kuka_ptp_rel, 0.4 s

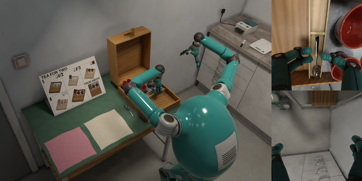R joints 83 91 -29 103 98 -107 36, 485 -380 208, 12 1 -99, 99 0 12, 126, tips 0 -91 135, 12 89 136, -12 90 136. L joints 117 32 -79 90 -93 86 84, 501 -51 54, 12 0 -99, 99 -1 12, 17, tips 0 17 129, 12 -18 131, -12 -16 131. Torso joints 383. Base. Camera -502 962 1446, 55 -46 -70, -60 -80 5

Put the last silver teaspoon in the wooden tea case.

R: PTP_REL {A1 0.12, A2 -0.12, A3 -0.05, A4 -0.01, A5 -0.06, A6 -0.10, A7 0.09}
L: PTP_REL {A1 2.44, A2 5.37, A3 3.28, A4 9.67, A5 4.44, A6 3.90, A7 4.62}
L: GRIP(37.8)
L: SET_thumb({thumb_x 0.0, thumb_y 9.1, thumb_z 1.5})
L: SET_index({index_x 0.0, index_y -6.5, index_z 0.1})
L: SET_middle({middle_x 0.0, middle_y -8.7, middle_z -0.2})
